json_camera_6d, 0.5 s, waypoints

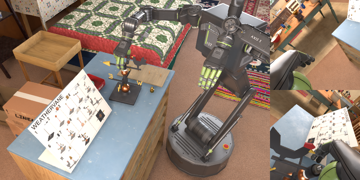R -58 -139 1348, 1 74 67, -50 58 -64, 47, tips 15 15 124, 24 76 125, 6 78 125, -10 42 59, -21 41 53. L 304 -54 1023, 1 72 69, 59 -56 58, 96, tips 15 12 123, 21 -106 124, 4 -106 125, -13 -107 122, -28 -104 102. Base. Camera 1059, -1 -72 -69
{"right": {"position": [-0.058, -0.139, 1.348], "rotation": [0.868, 0.325, -0.376, -0.496, 0.584, -0.642], "gripper": 0.047, "thumb": [0.015, 0.015, 0.124], "index": [0.024, 0.076, 0.125], "middle": [0.006, 0.078, 0.125], "ring": [-0.010, 0.042, 0.059], "little": [-0.021, 0.041, 0.053]}, "left": {"position": [0.304, -0.054, 1.023], "rotation": [-0.806, -0.403, 0.433, 0.591, -0.560, 0.580], "gripper": 0.096, "thumb": [0.015, 0.012, 0.123], "index": [0.021, -0.106, 0.124], "middle": [0.004, -0.106, 0.125], "ring": [-0.013, -0.107, 0.122], "little": [-0.028, -0.104, 0.102]}, "base": [0.000, 0.000, 0.000]}

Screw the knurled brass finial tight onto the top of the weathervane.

{"right": {"position": [-0.058, -0.146, 1.343], "rotation": [0.868, 0.325, -0.375, -0.496, 0.584, -0.643], "gripper": 0.052, "thumb": [0.015, 0.012, 0.124], "index": [0.024, 0.080, 0.126], "middle": [0.006, 0.080, 0.125], "ring": [-0.010, 0.041, 0.064], "little": [-0.021, 0.040, 0.058]}, "left": {"position": [0.304, -0.054, 1.023], "rotation": [-0.806, -0.403, 0.433, 0.591, -0.561, 0.580], "gripper": 0.096, "thumb": [0.015, 0.012, 0.123], "index": [0.021, -0.106, 0.124], "middle": [0.004, -0.106, 0.125], "ring": [-0.013, -0.107, 0.122], "little": [-0.028, -0.104, 0.102]}, "base": [0.000, 0.000, 0.000]}
